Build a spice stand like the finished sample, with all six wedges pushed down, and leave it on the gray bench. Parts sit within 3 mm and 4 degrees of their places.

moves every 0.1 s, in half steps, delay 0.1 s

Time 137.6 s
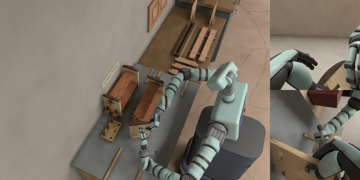C553 R514852440422562492518510402009t515529604i516551605m502550604e581825528 L504840427478493597500600507052t513493605i518427606m504428606e566836349

Lt500491499i500505499m500503499
Lt499505500i500498500m500498500
R504498501
Lt500506500
L503496503i500498500
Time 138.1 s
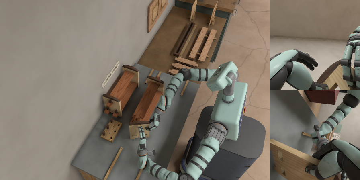C553 R514852441422563493515507401009t514529604i517551606m502551604e581825528 L504840428481492598498600508047t513490604i518430605m504430605e565839351

L502494504497502500500t500503500i500498500m500498500
L499494507496504499500t500502500i500498500
Rt502531484 L498494512493504499500
L498492519491506498500
L496492520491508498500
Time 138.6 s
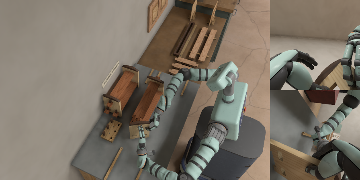C553 R514852441422563493515507401009t514529604i517551606m502551604e581825528 L503840430484495599499600504053t512494604i518428605m504428605e564838351

L496492520493508499500
L499494520494506501500
L501494518
L502496517
Rt501531484 L501496514498500499500
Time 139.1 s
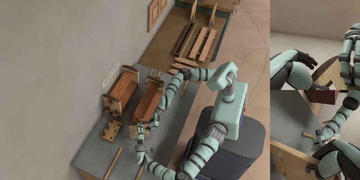C553 R514852441422563493515507401009t514529604i517551606m502551604e581825528 L502840435489501599500600499054t512494604i518428605m504427605e561838354

L502496510
L504496508t500501500
hold
hold
Lt500497500i500503500m500503500
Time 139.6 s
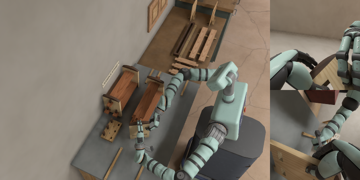C553 R514852441422563493515507401009t513529604i517551605m502551604e581825528 L502839438489502599500600498053t512493604i518428605m504427605e560839354

Lt500495500i500505500m500505500
Lt500495500i500505500
Lt500495500i500505500m500505500
Lt500496500i500505500m500505500
Lt500501500i500505500m500505500
Li500505500m500505500
